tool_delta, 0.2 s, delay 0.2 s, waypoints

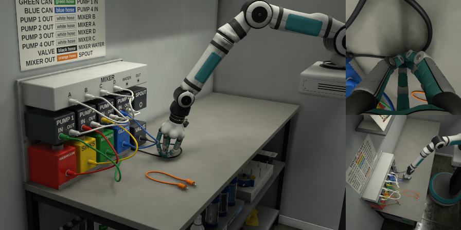R -10 623 1513, -26 97 5, 7 7 -100, 0, tips 0 -7 149, 10 -4 147, 6 8 147, -4 3 150, -13 -5 147. Base. Camera 641, 1 29 96, 100 -3 0

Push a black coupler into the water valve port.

R552494497498504481500t500512493i490505494m494491494r510490493l509504495 B500500500
